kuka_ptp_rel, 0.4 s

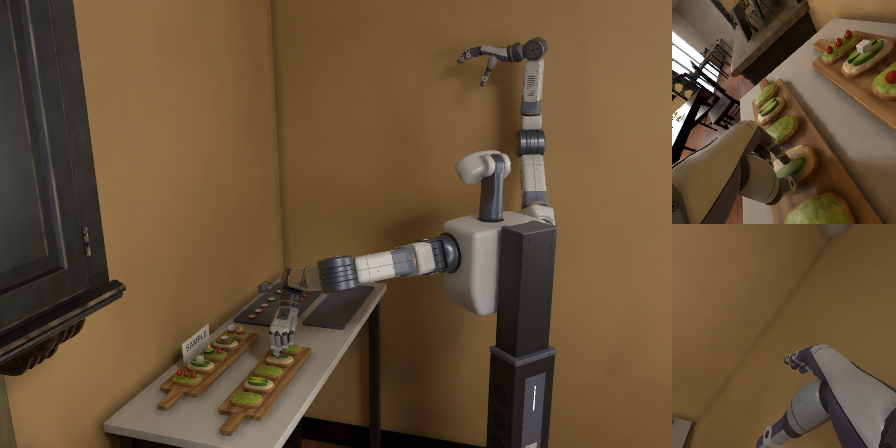R joints 148 19 -29 46 67 -102 11, 376 -179 867, 58 37 -72, 63 36 69, 96, tips 15 -12 123, 21 106 124, 4 106 125, -13 107 122, -28 104 102. L joints 69 105 -89 108 66 -99 142, 241 643 52, 0 0 -100, 72 -70 0, 7, tips 15 -31 125, 16 -62 126, 6 -44 69, -10 -41 61, -21 -40 56. Torso joints 693. Base. Camera -1286 1208 871, 86 -44 -25, -45 -89 -2

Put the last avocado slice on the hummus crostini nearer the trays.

L: GRIP(13.1)
L: SET_thumb({thumb_x -0.1, thumb_y 2.2, thumb_z 0.1})
L: SET_index({index_x 0.4, index_y -2.4, index_z -0.1})
L: SET_middle({middle_x 0.1, middle_y 0.8, middle_z 5.1})
L: SET_ring({ring_x 0.2, ring_y 0.3, ring_z 3.4})
L: SET_little({little_x -0.3, little_y 0.0, little_z 2.0})
